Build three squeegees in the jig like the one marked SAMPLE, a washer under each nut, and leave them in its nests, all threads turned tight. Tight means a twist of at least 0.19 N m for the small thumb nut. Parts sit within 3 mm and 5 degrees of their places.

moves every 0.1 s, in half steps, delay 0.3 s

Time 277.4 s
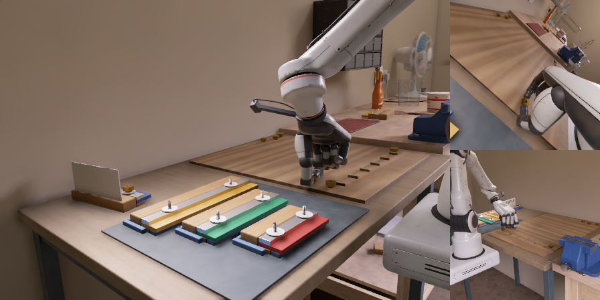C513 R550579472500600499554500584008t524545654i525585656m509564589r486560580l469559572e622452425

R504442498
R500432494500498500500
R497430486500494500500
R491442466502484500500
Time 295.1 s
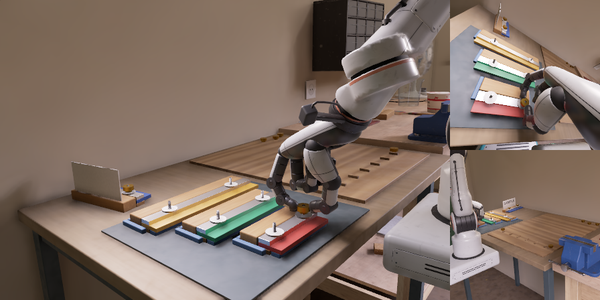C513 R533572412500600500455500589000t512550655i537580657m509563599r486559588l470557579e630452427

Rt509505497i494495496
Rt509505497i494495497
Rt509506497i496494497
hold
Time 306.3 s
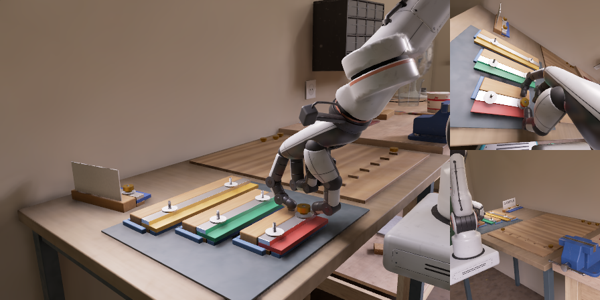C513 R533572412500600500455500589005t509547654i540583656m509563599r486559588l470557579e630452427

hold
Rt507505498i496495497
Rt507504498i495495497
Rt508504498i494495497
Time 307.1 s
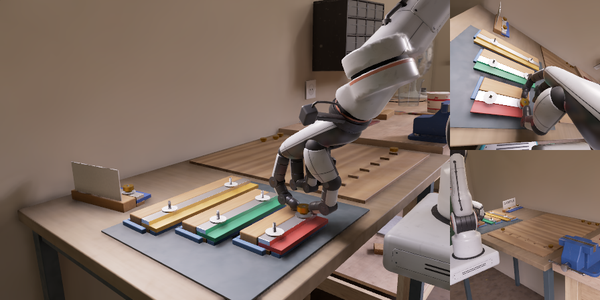C513 R533572412500600500455500589005t517547655i532583657m509563599r486559588l470557579e630452427

Rt503500499i498500499
Rt502497499i499503499
Rt501496499i500505499
Rt498497500i502504500
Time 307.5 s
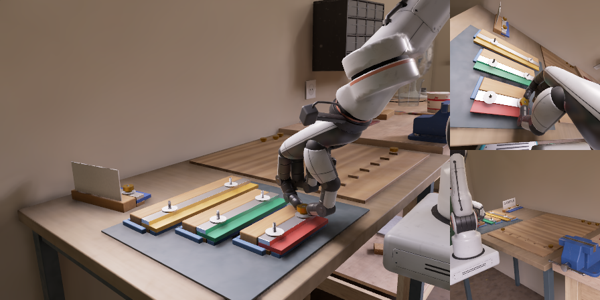C513 R533572412500600500455500589007t523545655i526584657m509563599r486559588l470557579e630452427

Rt493499500i507501500
Rt487503500i511497500
Rt487506500i512494500
Rt492506500i507494500
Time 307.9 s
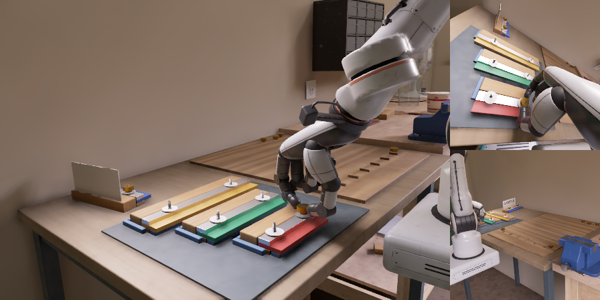C513 R533572412500600500455500589014t521541654i528589656m509563599r486559588l470557579e630452427

Rt499507499i501493499
Rt505509499i496492498
Rt506509498i495492497
Rt506505499i496494498
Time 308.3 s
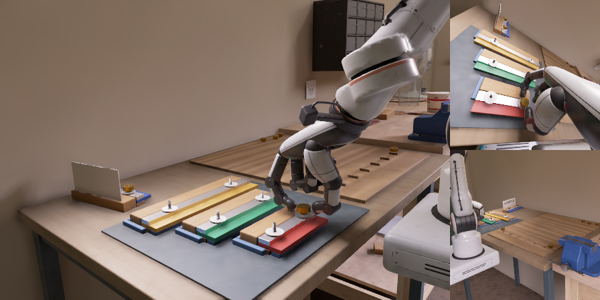C513 R533572412500600500455500589003t509548654i539582656m509563599r486559588l470557579e630452427

Rt507504499i496495498
Rt507504498i495495497
Rt508504498i494495497
Rt509504497i495495496
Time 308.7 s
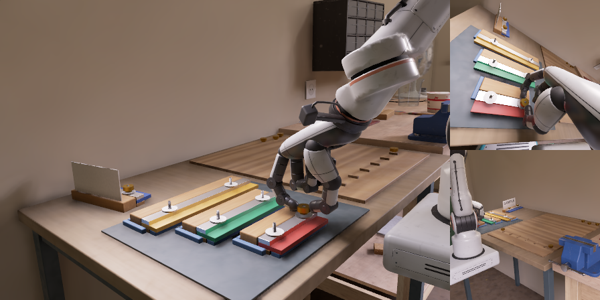C513 R533572412500600500455500589000t511551654i537580656m509563599r486559588l470557579e630452427

Rt510505497i495495496
Rt509506497i495495497
Rt508507497
Rt507507497i498494497
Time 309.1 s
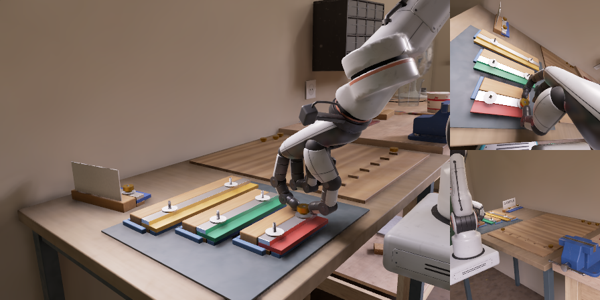C513 R533572412500600500455500589005t518547655i531583657m509563599r486559588l470557579e630452427

Rt503498500i498502500
Rt501495500i499505500
Ri501504500
R502502498t495498500i505502500
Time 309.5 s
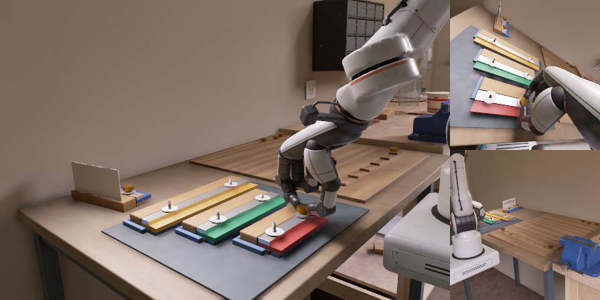C513 R533572412500600500455500589008t523545655i526585657m509563599r486559588l470557579e630452427

Rt490502500i510498500
Rt486505500i512495500
Rt489506499i509494499
Rt496507499i503494499
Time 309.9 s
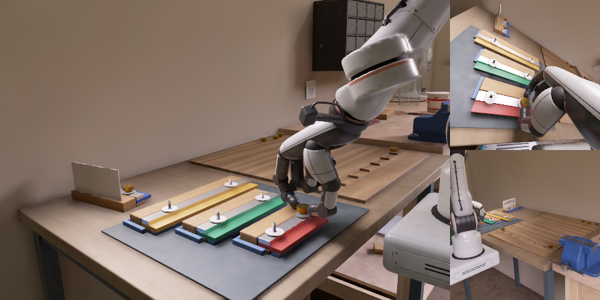C513 R532572412500600500455500589013t518542655i531588657m509563599r486559588l470557579e630452427

Rt503508499i498493498
Rt506509499i495491498
Rt507506499
Ri496495498
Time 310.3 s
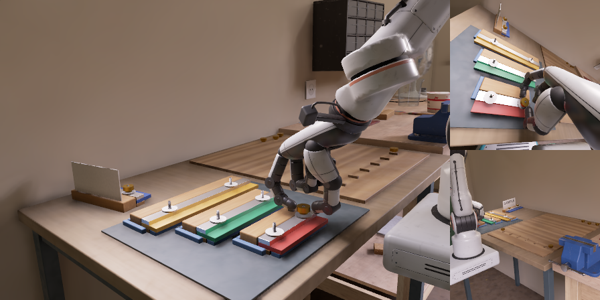C513 R532572412500600500455500589001t510550654i539581656m509563599r486559588l470557579e630452427

Rt507504498i496495497
Rt508504498i495496497
Rt509504497i494496496
Rt510504497i494496496
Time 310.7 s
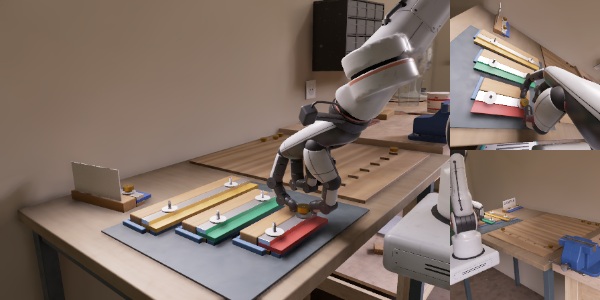C513 R532572412500600500455500589000t512550655i536580657m509563599r486559588l470557579e630452427

Rt510505497i495495496
Rt509506497i496494497
Ri497494497
Rt503499500i497501500
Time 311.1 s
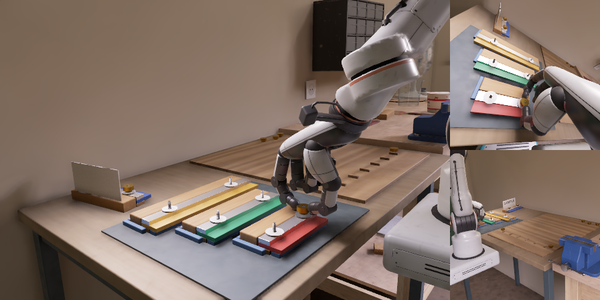C513 R533572412500600500455500589006t519546654i530584656m509563599r486559588l470557579e630452427

Rt502497500i499503500
Rt501496500i500504500
Rt498497500i503503500
Rt492500500i508500500
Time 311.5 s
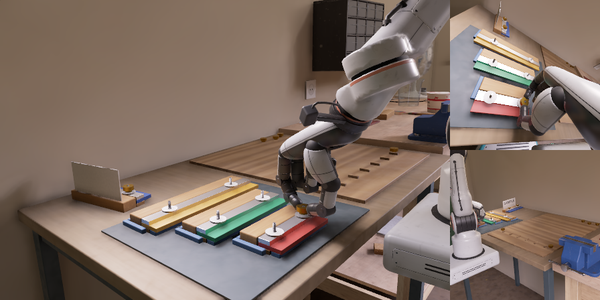C513 R533572412500600500455500589010t523544655i525586657m509563599r486559588l470557579e630452427

Rt487503500i512497500
Rt487506500i511494500
Rt493506499i506494499
Rt501508499i500493498
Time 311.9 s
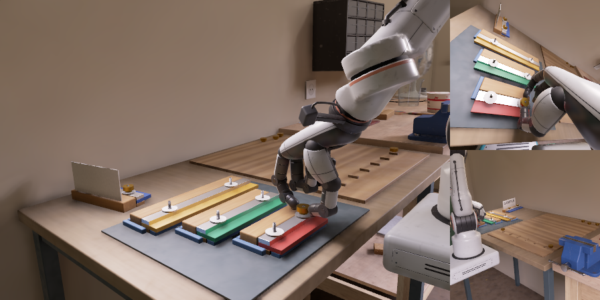C513 R532572412500600500455500589012t516542655i534588657m509563599r486559588l470557579e630452427

Rt506509498i496492497
Rt506509499i495492498
Rt506505499i496494498
Rt506504499i495495498
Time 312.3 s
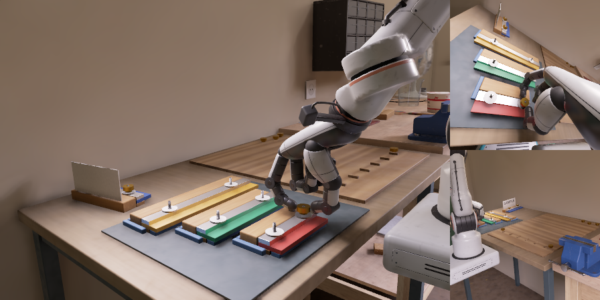C513 R532572412500600500455500589000t511551654i539580655m509563599r486559588l470557579e630452427

Rt508504498i495496497
Rt508504498i494496497
Rt509504497i494496496
Rt510505497i495495497
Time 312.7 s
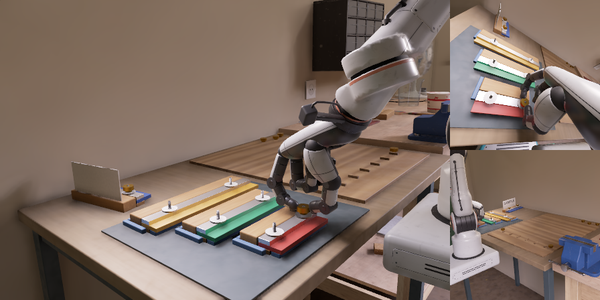C513 R532572412500600500455500589001t513549655i535581657m509563599r486559588l470557579e630452427

Rt510506497i496494497
Ri497494497
Rt507507497
Rt502498500i498502500
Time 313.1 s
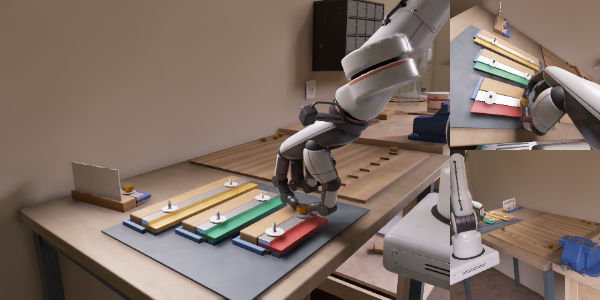C513 R533572412500600500455500589006t520546655i529584657m509563599r486559588l470557579e630452427

Rt501495500i499505500
Rt499496500i501504500
Rt494499500i506502500
Rt489502500i511498500
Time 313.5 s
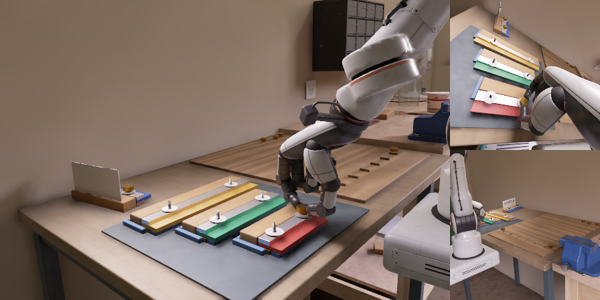C513 R533572412500600500455500589011t523543655i525587657m509563599r486559588l470557579e630452427

Rt487505500i513495500
Rt491506499i509494499
Rt498507499i502493499
Rt504509499i496492498
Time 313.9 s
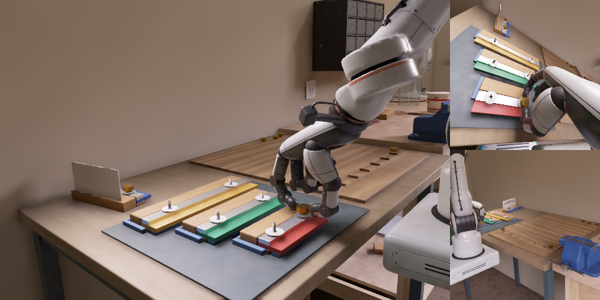C513 R532572412500600500455500589010t513543655i537587657m509563599r486559588l470557579e630452427

Rt506509498i494491497
Rt506506499
Rt506505498i496495497
Rt507504498i496495497
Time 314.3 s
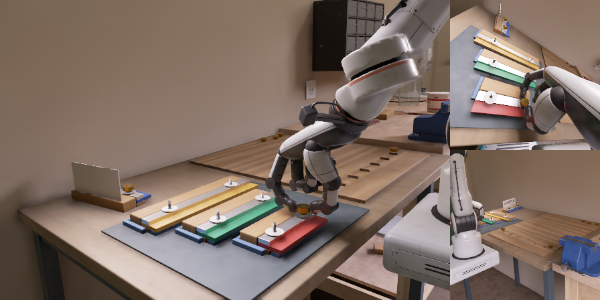C513 R532572412500600500455500589000t511551654i538580656m509563599r486559588l470557579e630452427

Rt508504498i495495497
Rt509504498i494495497
R504502498t510504497i494495496
Rt510505497i495495496
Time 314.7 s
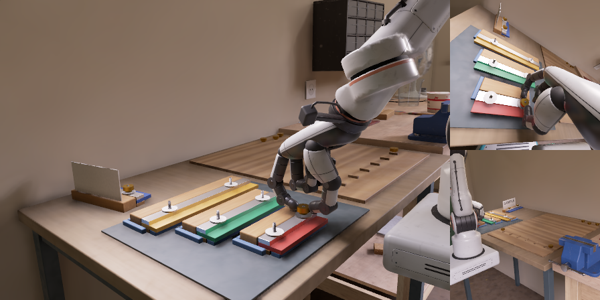C513 R532572412500600500455500589002t513549655i535582657m509563599r486559588l470557579e630452427

Rt509506497i496494497
hold
Rt503499500i498501500
Rt502496500i500504500
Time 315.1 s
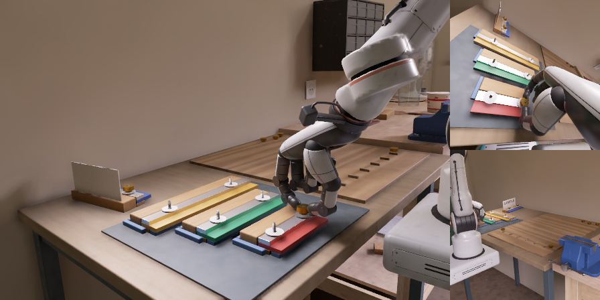C513 R533572412500600500455500589007t521545655i527584657m509563599r486559588l470557579e630452427

Rt501496499i500504499
Rt497498499i504502499
Rt491501500i509499500
Rt486504500i512496500
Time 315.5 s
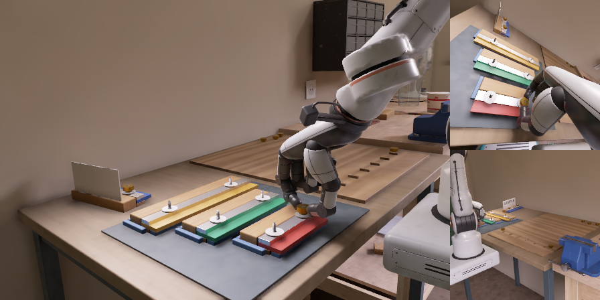C513 R533572412500600500455500589013t524542654i526588657m509563599r486559588l470557579e630452427

Rt488506500i511495500
Rt495507500i505494500
Rt502508499i499493498
Rt506509498i495491497
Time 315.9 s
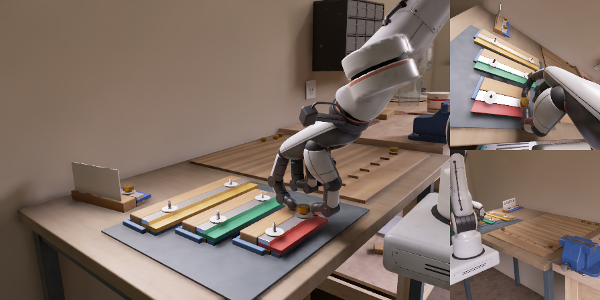C513 R533572412500600500455500589008t510545654i539585656m509563599r486559588l470557579e630452427

Rt507506499i495493498
Ri495494498
Rt506504498i495495497
Rt507504498i495495497
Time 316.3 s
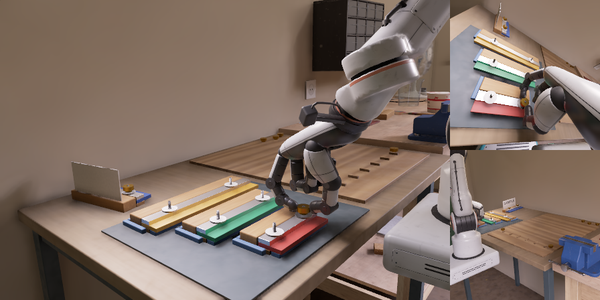C513 R533572412500600500455500589000t511551654i538580656m509563599r486559588l470557579e630452427

Rt509504498i495495497
Rt510504498i495495497
Rt510505497i494495496
Rt510506497i495494496
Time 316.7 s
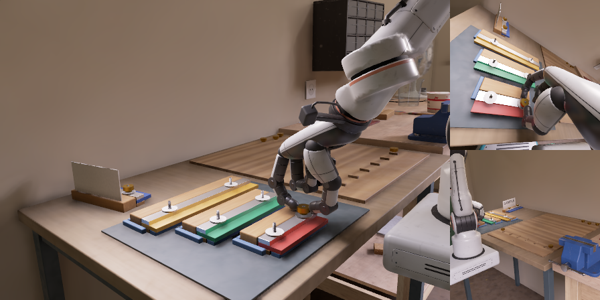C513 R532572412500600500455500589003t514548655i534582657m509563599r486559588l470557579e630452427

Ri496494497
Rt504500500i498500500
Rt502498500i499503500
Rt501496499i500504499
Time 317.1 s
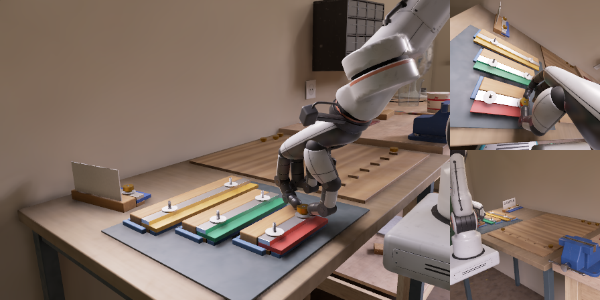C513 R533572412500600500455500589008t522545655i526585657m509563599r486559588l470557579e630452427

Rt499497499i502503499
Rt493499500i507501500
Rt488503500i512497500
Rt487506500i512494500
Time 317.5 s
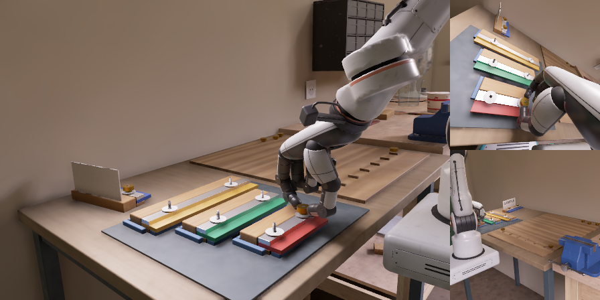C513 R532572412500600500455500589013t523541654i526589656m509563599r486559588l470557579e630452427

Rt492507500i507494500
Rt499507499i501493499
Rt505509499i496492498
Rt507509498i495492497
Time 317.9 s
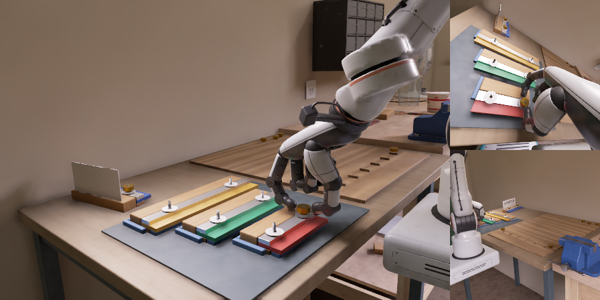C513 R533572412500600500455500589006t509546654i540584656m509563599r486559588l470557579e630452427

Rt506506499
Rt507505498i496494497
Rt508504498i495495497
Rt509504498i494495497
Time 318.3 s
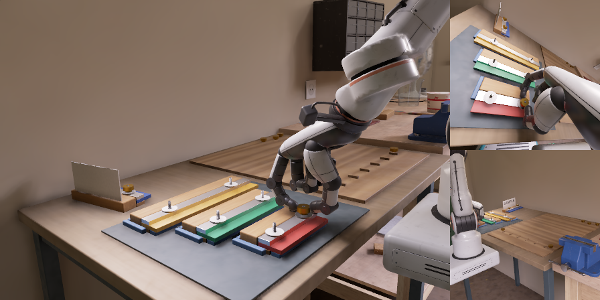C513 R533572412500600500455500589000t511550655i538580656m509563599r486559588l470557579e630452427

Rt510504498i494495497
Rt510505497i494495496
Rt510506497i495494496
Rt509507497i496494497
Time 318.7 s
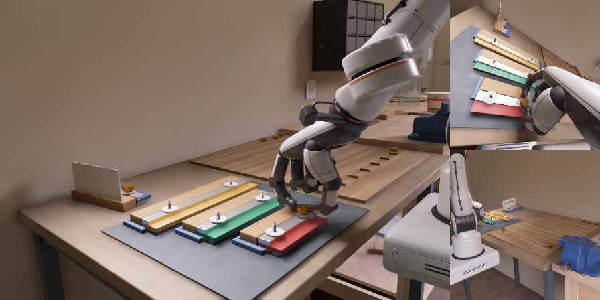C513 R533572412500600500455500589005t515547655i533583657m509563599r486559588l470557579e630452427

Ri498493497
Rt502499499i498501499
Rt501496499i499504499
Rt500496499i501504499
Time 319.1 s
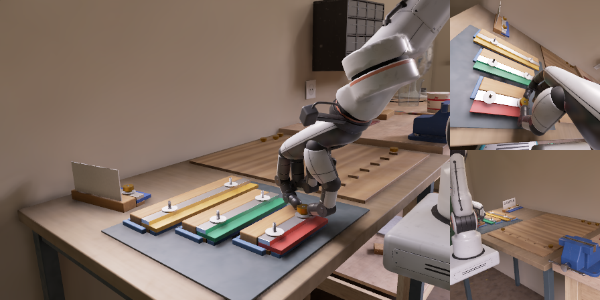C513 R533572412500600500455500589007t523545655i526585657m509563599r486559588l470557579e630452427

Rt496498500i505502500
Rt490501500i510499500
Rt487505500i513495500
Rt490506500i510494500
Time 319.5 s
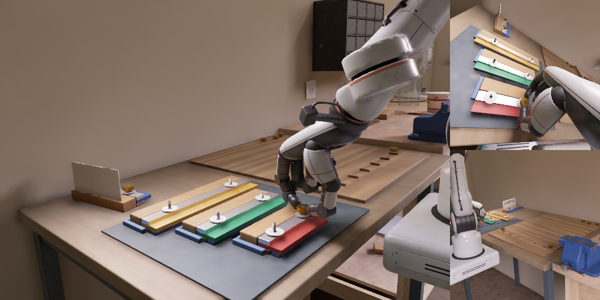C513 R532572412500600500455500589013t522541654i527589656m509563599r486559588l470557579e630452427

Rt496507500i503493500
Rt502508499i497492498
Rt506509498i495491497
Rt507506499i495493498
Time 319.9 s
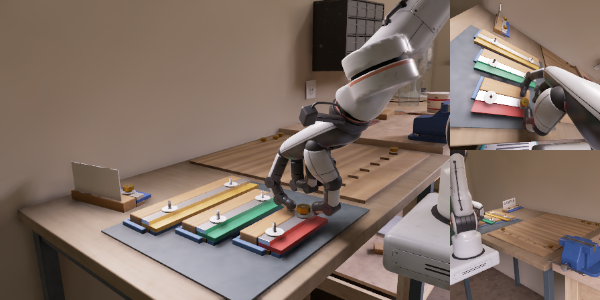C513 R533572412500600500455500589004t509547654i540583656m509563599r486559588l470557579e630452427

hold
Rt507505498i495495497
Rt508505497i495495496
Rt509505497i494495496
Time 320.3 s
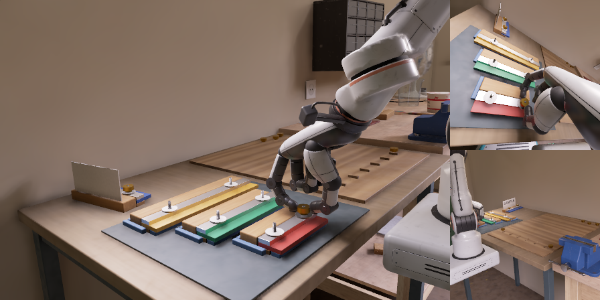C513 R533572412500600500455500589001t511550655i538581657m509563599r486559588l470557579e630452427

Rt510505497i494495496
Rt509506497i494494496
Rt508506497i495494497
Rt507507497
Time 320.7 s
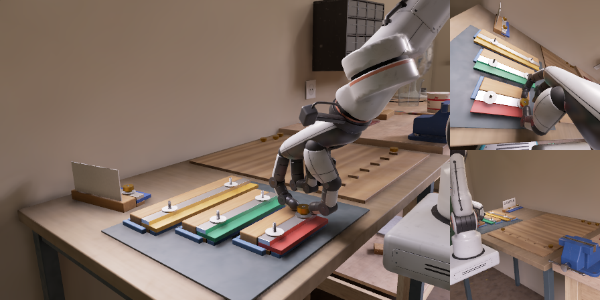C513 R533572412500600500455500589005t517547655i532583657m509563599r486559588l470557579e630452427

Rt503499500i498500500
Rt501497499i499503499
Rt500496499i500505499
Rt497497499i503503499
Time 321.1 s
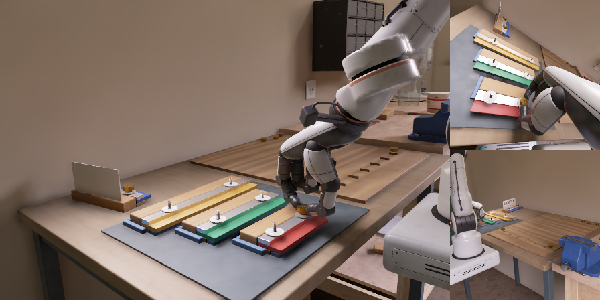C513 R533572412500600500455500589008t524545655i526585657m509563599r486559588l470557579e630452427

Rt492500500i508500500
Rt487503500i512496500
Rt488506500i512494500
Rt493506500i506494500
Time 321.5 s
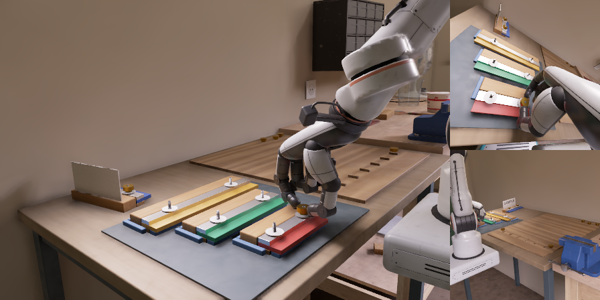C513 R532572412500600500455500589013t520541654i529589656m509563599r486559588l470557579e630452427

Rt500508500i499493499
Rt505509499i495492498
Rt506509498i495492497
Rt507505499i496494498
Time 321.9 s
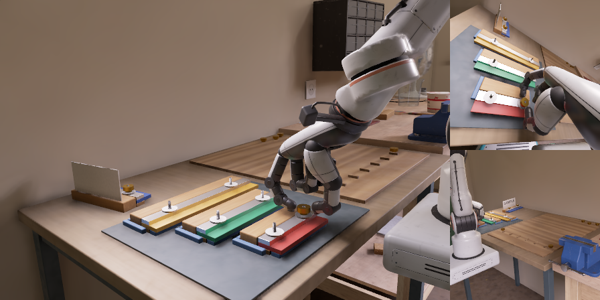C513 R533572412500600500455500589002t509548654i539581656m509563599r486559588l470557579e630452427

Rt507504498i496495497
Rt508504498i495495497
Rt508504497i494496496
Rt509504497
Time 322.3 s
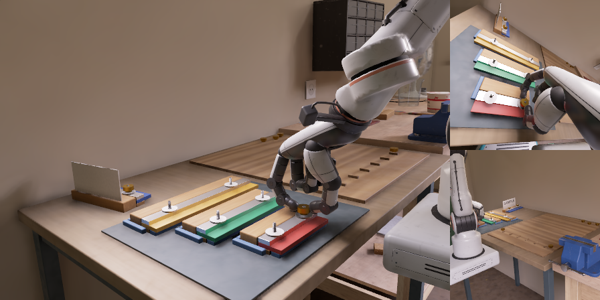C513 R533572412500600500455500589000t512550655i537581657m509563599r486559588l470557579e630452427

Rt510505497i495495497
Rt509506497i495495497
Rt508507497
Ri498494497
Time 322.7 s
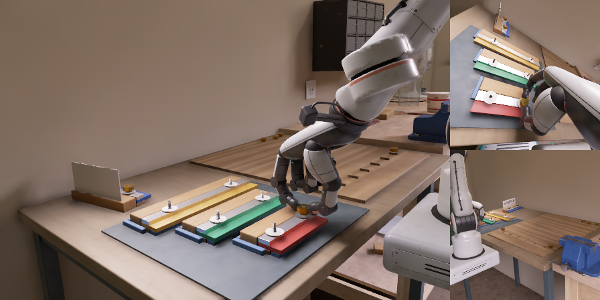C513 R533572412500600500455500589005t518546655i531583656m509563599r486559588l470557579e630452427

Rt502498500i499502500
Rt501495500i500505500
Rt499496500i501504500
Rt494498500i506502500
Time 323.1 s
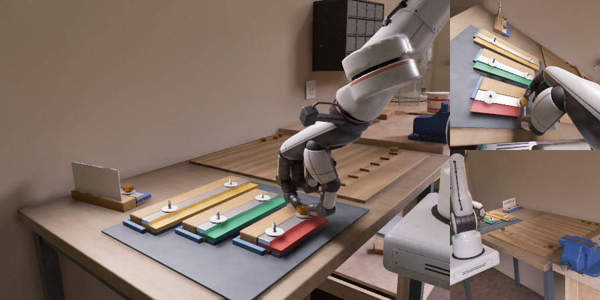C513 R533572412500600500455500589008t523545655i526585656m509563599r486559588l470557579e630452427

Rt489502500i511498500
Rt487505500i512495500
Rt491506500i508494500
Rt498507499i502493499
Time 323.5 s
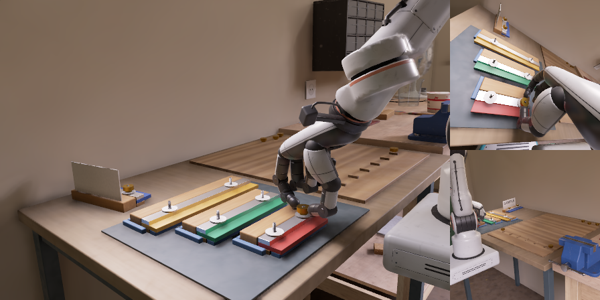C513 R532572412500600500455500589013t520541655i530589657m509563599r486559588l470557579e630452427

Rt504509499i497492498
Rt506509498i495491497
Rt506505499i496494498
Ri496495497
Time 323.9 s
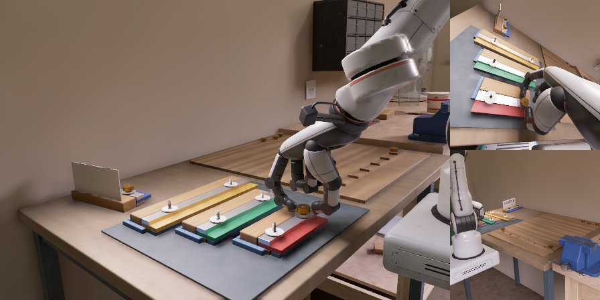C513 R533572412500600500455500589002t510549654i539581656m509563599r486559588l470557579e630452427

Rt507504498i495495497
Rt508504498i495496497
Rt509504498i494496497
Rt509504497i494495496
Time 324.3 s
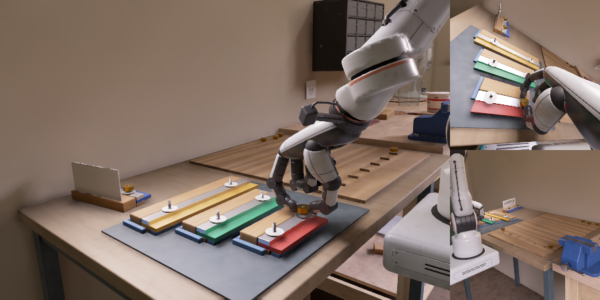C513 R532572412500600500455500589001t513550655i536581657m509563599r486559588l470557579e630452427

Rt509505497i494495496
Rt508506497
Rt507507497i498494497
Rt503499500i498501500
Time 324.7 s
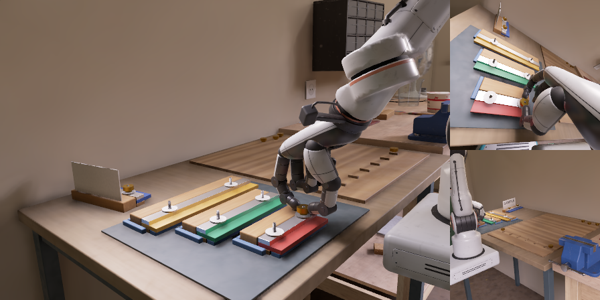C513 R533572412500600500455500589006t518546655i530584657m509563599r486559588l470557579e630452427

Rt502496500i499504500
Rt501496500i500504500
Rt496497500i504503500
Rt490500500i509499500
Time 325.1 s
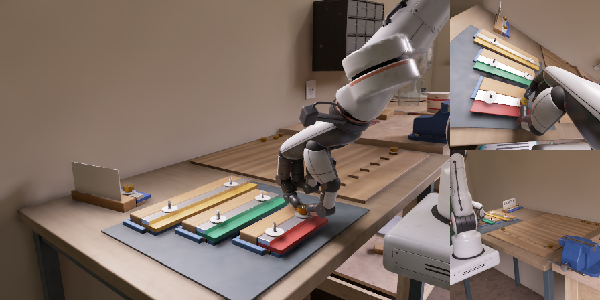C513 R533572412500600500455500589010t524544655i525586657m509563599r486559588l470557579e630452427

Rt486504500i512496500
Rt489506500i511494500
Rt495507499i505494499
Rt502508499i499493498
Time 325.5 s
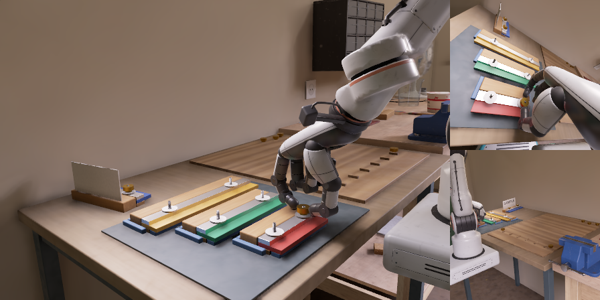C513 R533572412500600500455500589011t514542655i535587657m509563599r486559588l470557579e630452427

Rt506509498i495491497
Rt507506499i495493498
hold
Rt506504498i495495497
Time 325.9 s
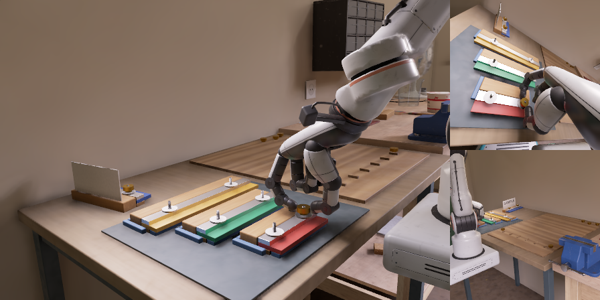C513 R533572412500600500455500589000t511551654i539580656m509563599r486559588l470557579e630452427

Rt507504498i495496497
Rt508504498i494496497
Rt509504498i494496497
Rt510505497i495495496
